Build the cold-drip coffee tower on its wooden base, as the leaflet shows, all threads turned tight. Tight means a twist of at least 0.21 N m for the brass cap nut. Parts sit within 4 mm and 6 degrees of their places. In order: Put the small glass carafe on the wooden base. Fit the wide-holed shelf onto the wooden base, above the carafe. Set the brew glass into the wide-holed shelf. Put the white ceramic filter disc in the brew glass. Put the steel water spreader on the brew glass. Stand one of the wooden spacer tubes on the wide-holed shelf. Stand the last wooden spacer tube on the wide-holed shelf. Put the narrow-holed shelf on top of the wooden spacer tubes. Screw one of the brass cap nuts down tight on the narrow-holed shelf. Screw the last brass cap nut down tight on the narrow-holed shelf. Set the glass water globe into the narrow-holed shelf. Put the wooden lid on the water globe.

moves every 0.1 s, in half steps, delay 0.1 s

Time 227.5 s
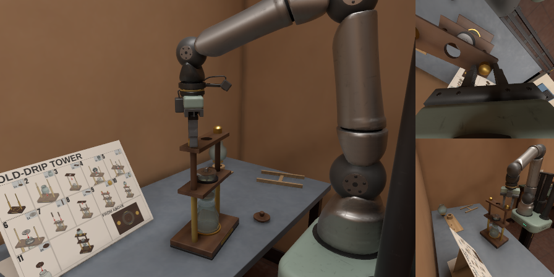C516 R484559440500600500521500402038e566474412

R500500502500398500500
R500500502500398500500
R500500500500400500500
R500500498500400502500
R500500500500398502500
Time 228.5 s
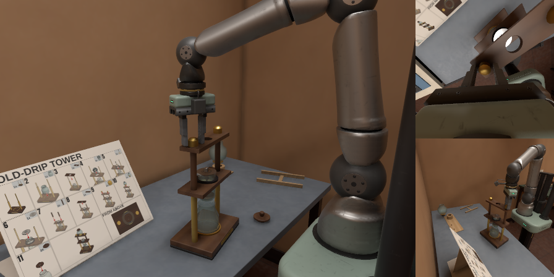C516 R484559440500600500583500555038e566474412

R500500500500436502500
R500500500500462502500
R500500500500484500500
hold
hold
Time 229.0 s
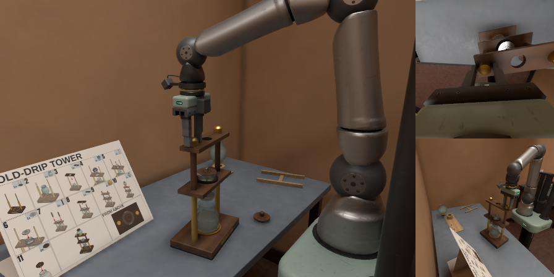C516 R484559440500600500553500585038e567474412

R500500500500502500494
hold
R500500500500500500494
hold
R500500500500500500494
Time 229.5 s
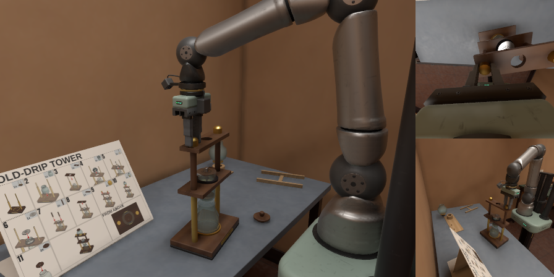C516 R484559440500600500553500585027e567474412

hold
R500500500500504500494
R500500500500528500500
R500500500500556500500
R500500500500578500500
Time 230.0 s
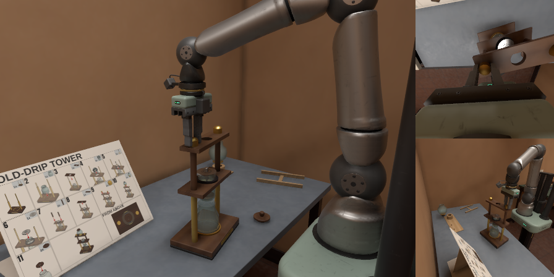C516 R484559440500600500565500576027e567474412

R500500500500596500500
R500500500500602500500
R500500500500604500500
R500500500500604500500
R500500500500604500500
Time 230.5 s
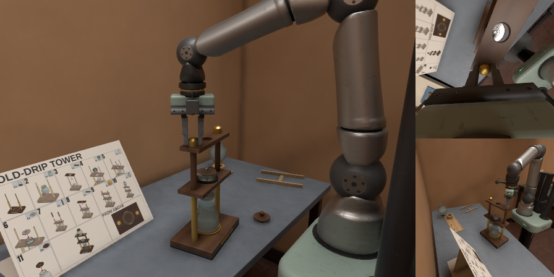C516 R484559440500600500600500494027e567474412

R500500500500604500500
R500500500500604500500
R500500500500604500500
R500500500498604500500
R500500500498604500500
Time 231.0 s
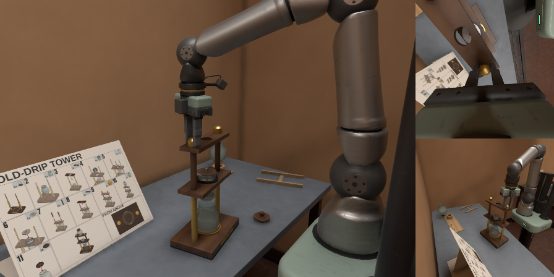C516 R484559440500600500549500413027e567474412

R500500500500604498500
R500500500500604498500
R500500500498604500500
R500500500500604500500
R500500500500604500500
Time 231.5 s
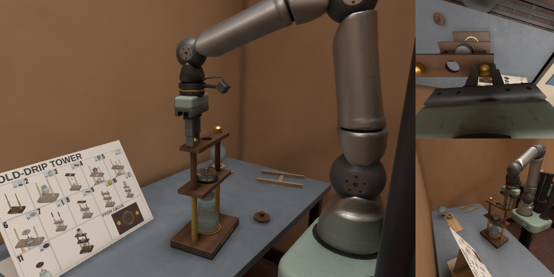C516 R485559440500600500453500412027e566474412

R500500500500604500500
R500500500500604500500
R500500500500604500500
R500498500500606500500
R500500500500608500500
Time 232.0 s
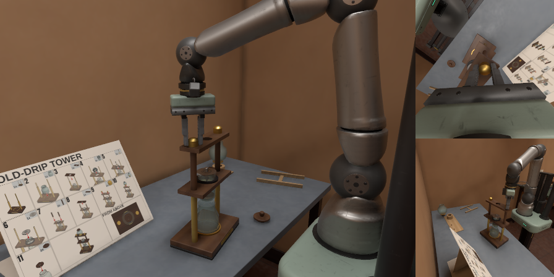C516 R484559440500600500401500490028e566474412

R500500500500604500504
R500500500500580500500
R500500500500554500500
R500500500500528500500
R500500502500510500500
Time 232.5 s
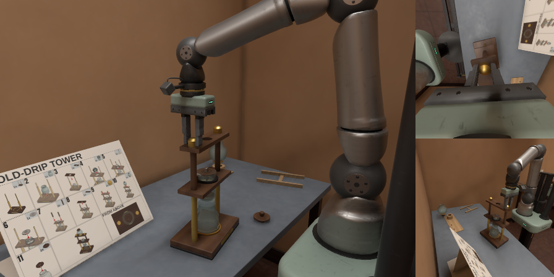C516 R484559440500600500419500558028e566474412

hold
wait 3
R500500500500502500519
hold
hold
hold
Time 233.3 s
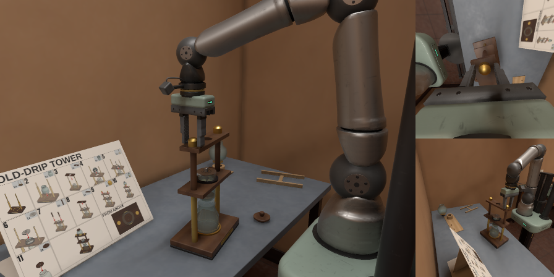C516 R484559440500600500420500560046e566474412

hold
hold
R500482500
R500462502
R504450512498504500500
R506446525496508503512
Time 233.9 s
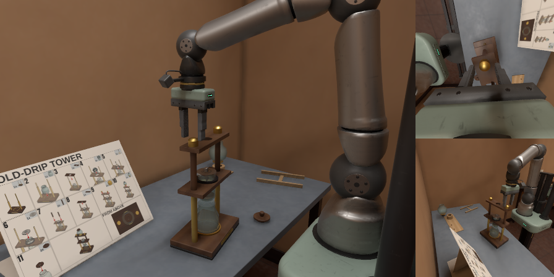C516 R485554440500600500420500561046e567474411

R510454553493516507500
R516468576489524510510
R518478592487528510500
R519482598490530512507
R520490600490530514500
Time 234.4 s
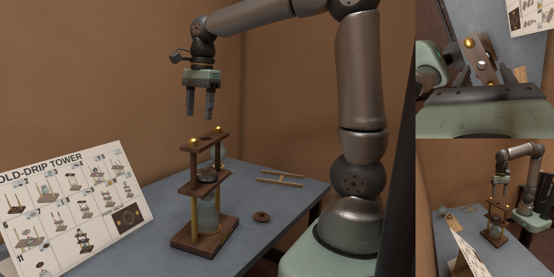C516 R488544459491599492434500575074e568474414

R520502602490530516507
R518512602490532516500
R518520602492532515500
R518526600495530517500
R520530600495530517500
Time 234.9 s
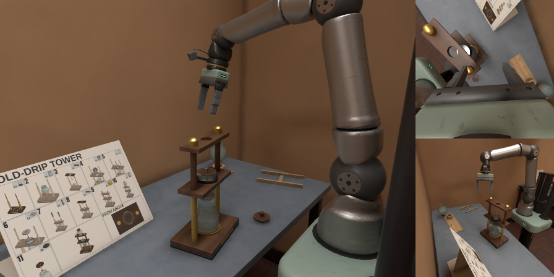C516 R493546487474596488459500591081e564476423

R519534598495530517500
R517540599497530517500
R517542597499528516500
R517542597499528516500
R517542597499528516500
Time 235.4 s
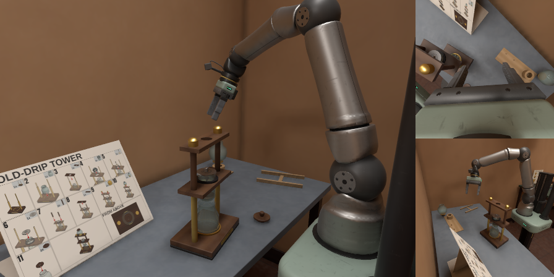C516 R498557515456590494486500599081e559480437

R519544598500528516500
R519544598500530516500
R519544598502530516500
R517544599503528518500
R517542599505528517500
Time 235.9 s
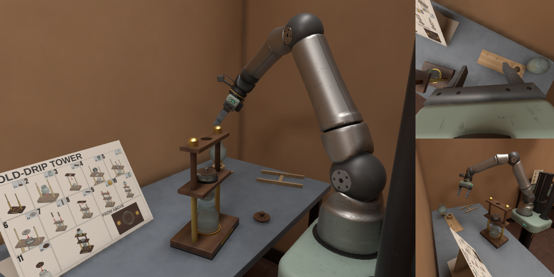C516 R503569542443582508514500599081e556489453

R519544598504528516500
R519542596504530516500
R519542598506530515500
R520542600508528515500
R518542600509528517500
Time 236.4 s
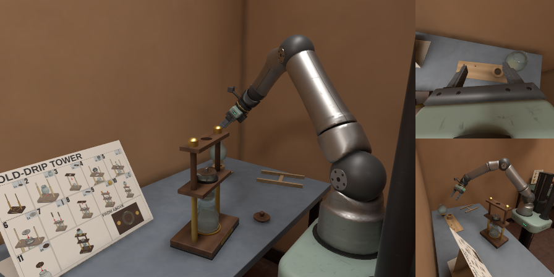C516 R509581570436572528540500592081e557501470

R519542598510528515500
R518540592510528513500e503556546
R517536584508526513500
R512526563507518509500
R508514541507512505500
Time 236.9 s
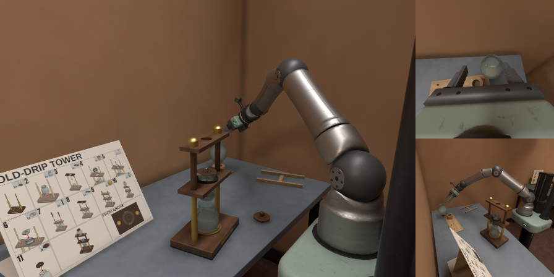C516 R515592595437561549562501579081e560516484

R501504518
R499502504
hold
hold
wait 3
R489512508
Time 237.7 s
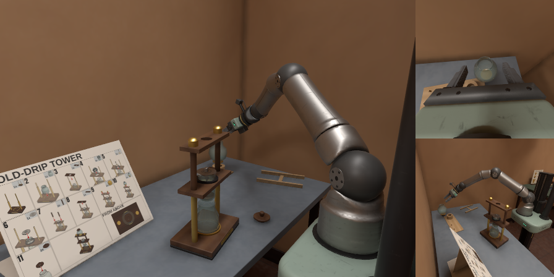C516 R515593599438559552564500576081e560520487

R478526516
R469544523
R464550530
R470544527
R478530518
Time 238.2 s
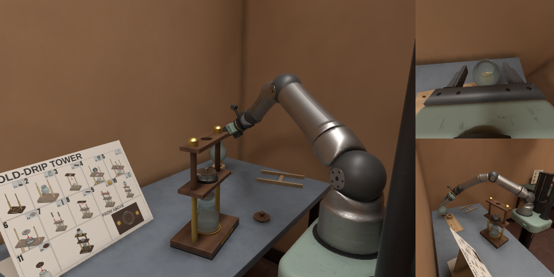C516 R509602604438559552564500577081e557530491

R491514507
hold
hold
hold
hold
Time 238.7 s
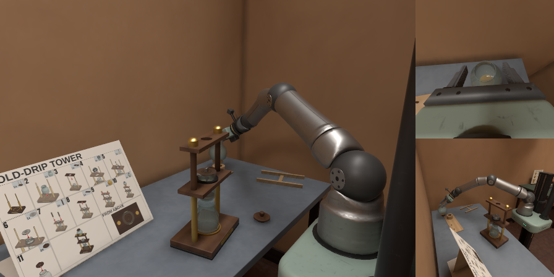C516 R506606606438559552564500576081e555536493

hold
hold
R500500500500500500460
R500500500500500500460
R500500500500500500463
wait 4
Re523498505
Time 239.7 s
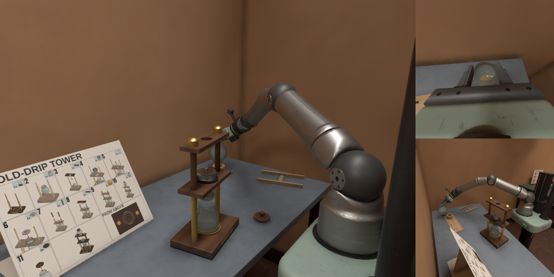C516 R506606606438559552564500576051e556536493

Re538498508
Re540500510
Re538502508
R500500500e536506509
Re533506507
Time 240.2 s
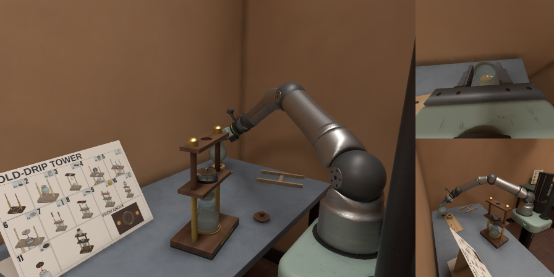C516 R506606606438559552564500576051e564536495

Re531508507
Re531510507
Re530512508
R500490500
R500472500
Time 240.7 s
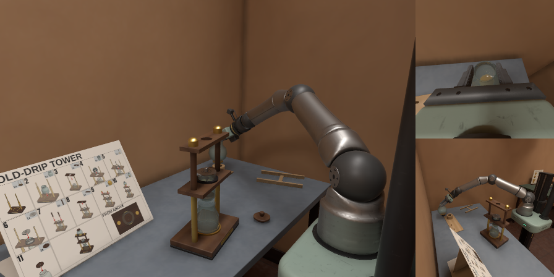C516 R506606606438559552564500576051e572538497

R498452500
R500438500
R501434496
R502438490500498502500
R501442467500496502500e523448478
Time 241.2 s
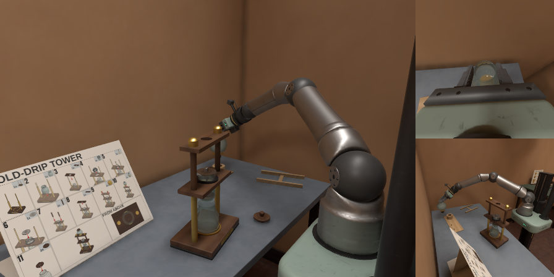C516 R506593606438559552564500576051e571531494

R505444439500492500500
R505440416500488500500
R504442408500484500500
R504440406500484500500
R505440404500486500500
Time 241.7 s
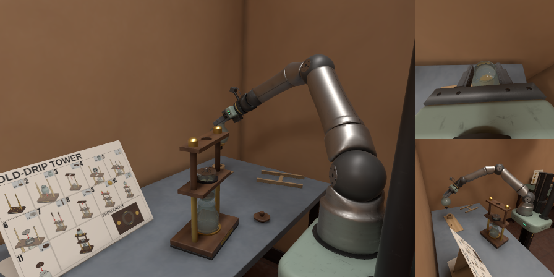C516 R507577589434558547558500582051e581512483

R505442404500486500500
R505442404498484500500
R503440404498484500500
R503440404500484500500e521448428
R506440406500486500500
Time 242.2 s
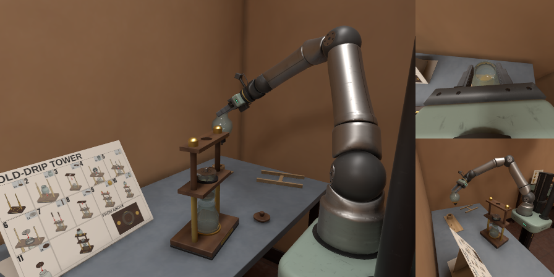C516 R509561562428559537546500589051e589493465

R506440406500486500500
R503440404500484500500
R506440406500484500500
R506442406500486500500
R505442402500486502500
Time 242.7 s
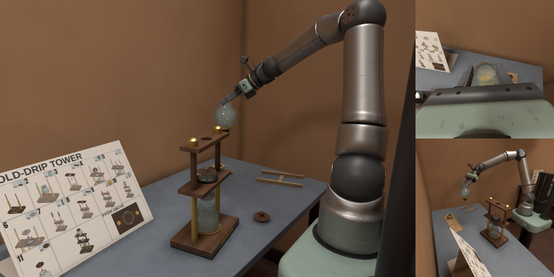C516 R510545536424559527534500594051e589480441

R505444402500484502500
R507448402500484500500
R507452400500484500500
R506454396500484500500
R506458394498482500500e424508403
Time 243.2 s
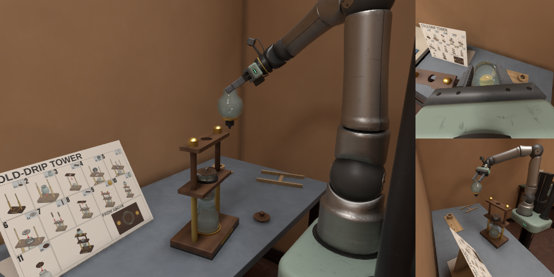C516 R512530509421559517521499598051e575474412

R505462392498482502500e429516410
R506468394500482502500e440520412
R507472390500482502500
R507480392500484500500
R506486398500484500500
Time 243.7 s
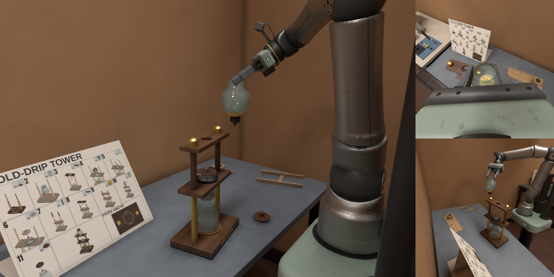C516 R514522479419559504506500600051e557478386

R505490416500486502500e479526441
R505494441500488502500
R503496465
hold
hold
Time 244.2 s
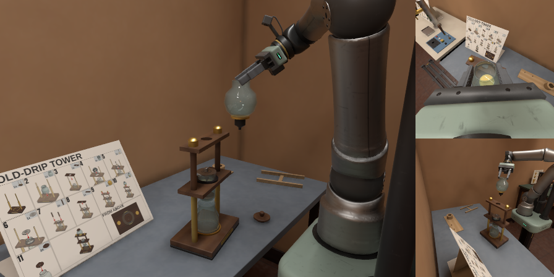C516 R516520459419559496495500600051e552484372

hold
hold
hold
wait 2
R484500499
R463502498
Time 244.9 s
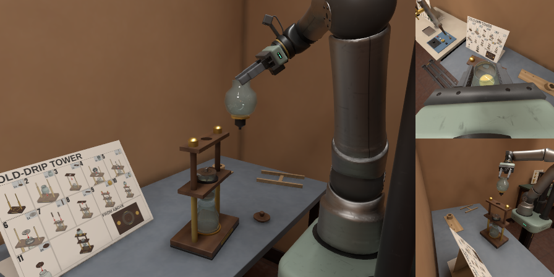C516 R515520459419558496495500600051e552484372

R439506495
R420506496e489508494
R416506495e485508496
R426508495e490504498
R453516497e494502501
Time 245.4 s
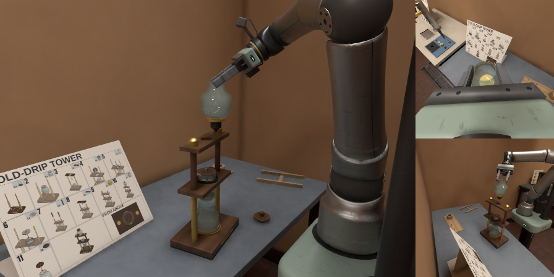C516 R496522458419559496495500600051e550486370

R476524500e496500503
R492526501e498500502
R498526500e498500502
R500532500e499500504
R502538500498500498500e499498506
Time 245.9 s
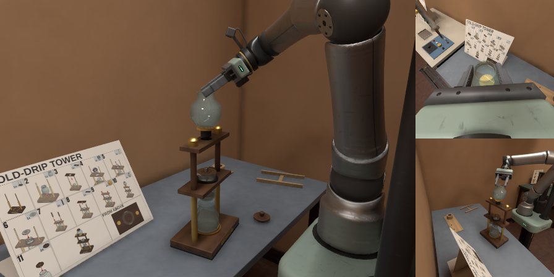C516 R491528457419558496495500600051e549486370

R502532500
R500522500500500500500
hold
R500502500
hold
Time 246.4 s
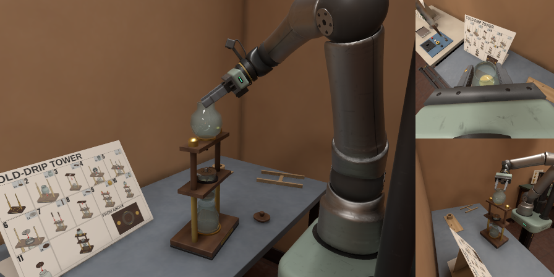C516 R491535457419559496495500600051e549485371

hold
R500500500500500500525
hold
hold
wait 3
R514488500
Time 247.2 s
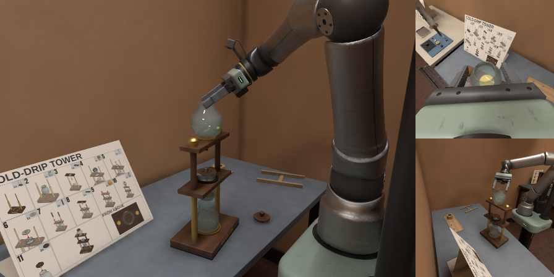C516 R491535458419559495495500600076e549485371

R528476500
R545462503
R560454509500500498489e502500500
R576456519e502494512
R581464528499502496491
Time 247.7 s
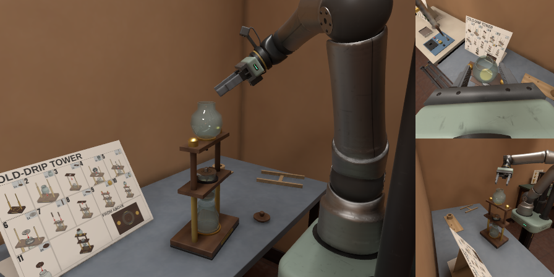C516 R503526459420559496495500600065e550486371

R580478534499502496500
R572496531501502496491
R565528530501502496500e511484535
R561558527499502496500e512484539
R552580524499502496500e518484540
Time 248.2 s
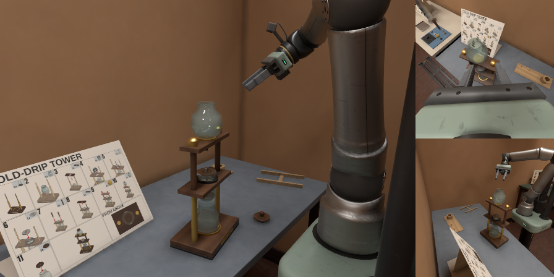C516 R523526467422562498497500600047e553481379

R545592519e523482543
R537598517499502496500e527482546
R531598515e534484551
R528600512e539484557
R526600512502502498500
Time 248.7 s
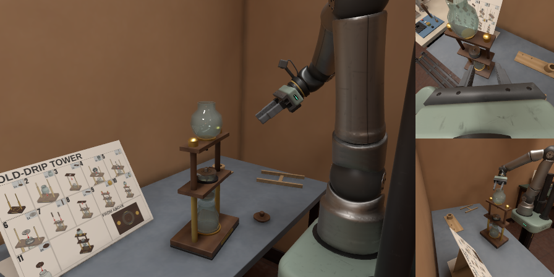C516 R534552473423564498498501600047e561476392

R524602510501502496500
R524602510
R526600510
R526600510
R524602510499502496500
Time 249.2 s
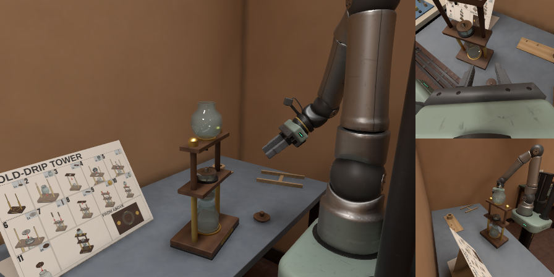C516 R541581476424565499499500600047e579474415

R524602512e591532605
R524600512e595546605
R524598510502500498500e588558600
R522594509e579564591
R522586509500502498500e569566576
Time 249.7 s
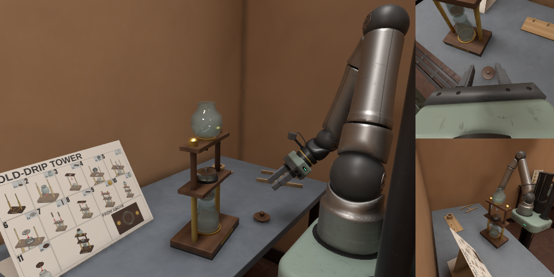C516 R547609478425566499499500600047e604485445

R515564508e547552553
R509538505e527532530
R504518501502500498500e512512512
Re502502502
hold
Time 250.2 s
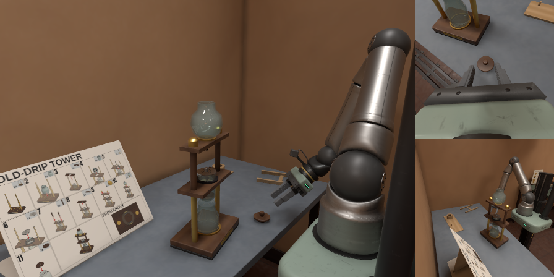C516 R550622480425566500500500600047e616497458

hold
hold
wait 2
R488512502
R476528502
R462542502
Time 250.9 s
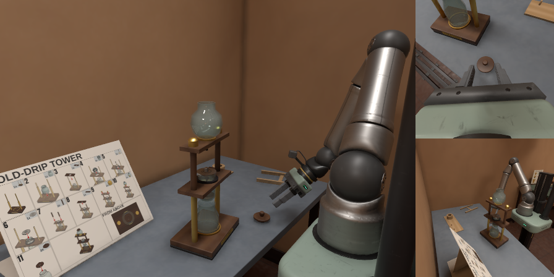C516 R549623480425567500500500600047e617498459

R454548501
R462542500
R476528500e524546527
R488514500e514526514
R496504501e505508503
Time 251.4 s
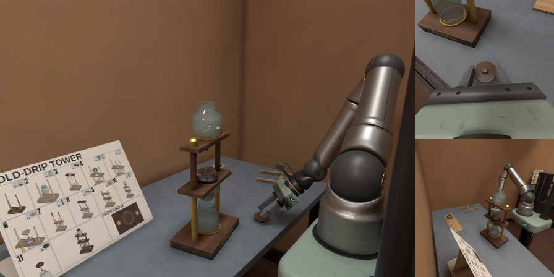C516 R539634480425566500500500600047e623513471

Re502500500
hold
hold
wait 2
R500500500498500498460
hold
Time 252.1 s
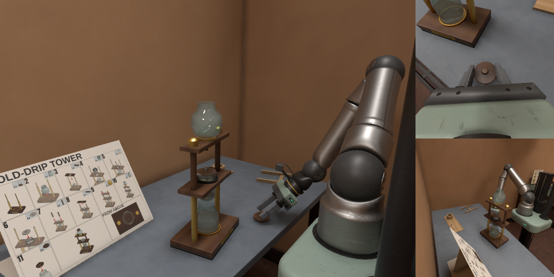C516 R539634480425567500500500600047e624515471

R500500500500500500500
hold
R500492500
R500476500
R496452501
